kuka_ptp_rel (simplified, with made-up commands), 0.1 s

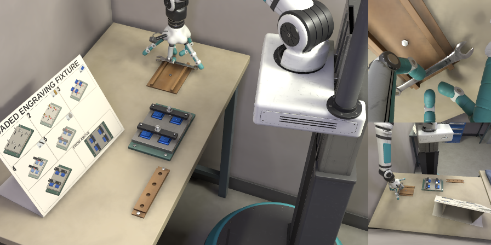R joints 41 61 89 0 30 60, 487 -370 43, 0 0 -100, -19 -98 0, 28, tips 0 -23 132, 113 -36 129, 12 17 133, -12 17 133, -113 -37 129. Torso joints 874. Base. Camera 157 1304 1364, 12 -70 -70, -98 -18 1

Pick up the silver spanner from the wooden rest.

PTP_REL {A1 0.11, A2 -0.25, A3 0.49, A4 0.29, A5 -0.69, A6 -0.52}
GRIP(24.9)
SET_thumb({thumb_x 0.0, thumb_y -1.2, thumb_z 1.1})
SET_index({index_x 2.0, index_y 0.0, index_z -2.0})
SET_middle({middle_x 1.0, middle_y 1.9, middle_z 0.0})
SET_ring({ring_x -0.9, ring_y 1.0, ring_z 1.0})
